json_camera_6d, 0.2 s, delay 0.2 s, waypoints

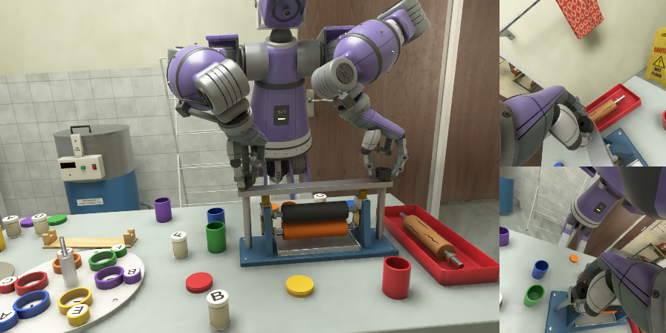R -10 29 691, 4 96 27, 39 -27 88, 25, tips 14 27 124, 24 67 125, 6 67 125, -10 40 60. L 282 10 703, 5 96 27, -100 6 -1, 26, tips 15 -26 124, 23 -68 125, 6 -67 125, -10 -40 60. Base. Camera 1190, -5 -96 -28
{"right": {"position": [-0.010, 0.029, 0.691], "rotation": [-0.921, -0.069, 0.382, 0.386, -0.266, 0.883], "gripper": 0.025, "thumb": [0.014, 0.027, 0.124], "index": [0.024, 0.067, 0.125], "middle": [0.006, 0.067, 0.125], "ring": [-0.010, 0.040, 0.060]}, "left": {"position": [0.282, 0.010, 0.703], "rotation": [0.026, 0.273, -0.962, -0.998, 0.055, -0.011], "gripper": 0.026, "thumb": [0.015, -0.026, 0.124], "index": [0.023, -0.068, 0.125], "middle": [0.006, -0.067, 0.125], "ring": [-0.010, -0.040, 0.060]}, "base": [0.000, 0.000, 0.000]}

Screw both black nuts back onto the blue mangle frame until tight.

{"right": {"position": [-0.010, 0.028, 0.690], "rotation": [-0.645, -0.178, 0.743, 0.762, -0.210, 0.612], "gripper": 0.010, "thumb": [0.018, 0.044, 0.120], "index": [0.023, 0.058, 0.123], "middle": [0.006, 0.060, 0.123], "ring": [-0.010, 0.041, 0.057]}, "left": {"position": [0.283, 0.010, 0.702], "rotation": [-0.422, 0.269, -0.865, -0.905, -0.073, 0.419], "gripper": 0.012, "thumb": [0.017, -0.042, 0.120], "index": [0.023, -0.062, 0.124], "middle": [0.006, -0.061, 0.122], "ring": [-0.010, -0.041, 0.057]}, "base": [0.000, 0.000, 0.000]}
